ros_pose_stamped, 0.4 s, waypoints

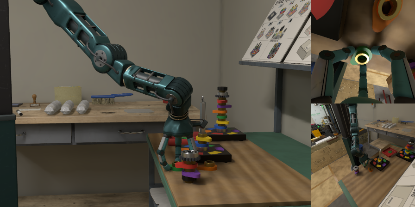R 367 -383 908, 0 0 -100, -54 -84 0, 45, tips 0 -30 153, 25 15 152, -29 17 153. Base. Camera -276 -1417 1250, 48 87 -13, 88 -48 0
pose: {position: {x: 0.3672, y: -0.3832, z: 0.9076}, orientation: {x: -0.959, y: 0.282, z: 0.002, w: 0.000}}
gripper: {position: 0.0453}
thumb: {thumb_x: 0.0000, thumb_y: -0.0298, thumb_z: 0.1527}
index: {index_x: 0.0254, index_y: 0.0147, index_z: 0.1524}
middle: {middle_x: -0.0291, middle_y: 0.0168, middle_z: 0.1528}
base: {forward: 0.0000, left: 0.0000, turn_left: 0.000}

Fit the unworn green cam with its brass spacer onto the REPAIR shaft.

pose: {position: {x: 0.3681, y: -0.3831, z: 0.9064}, orientation: {x: -0.959, y: 0.283, z: 0.001, w: 0.001}}
gripper: {position: 0.0265}
thumb: {thumb_x: 0.0000, thumb_y: -0.0077, thumb_z: 0.1431}
index: {index_x: 0.0000, index_y: 0.0002, index_z: 0.1389}
middle: {middle_x: -0.0015, middle_y: 0.0007, middle_z: 0.1392}
base: {forward: 0.0001, left: 0.0000, turn_left: 0.000}
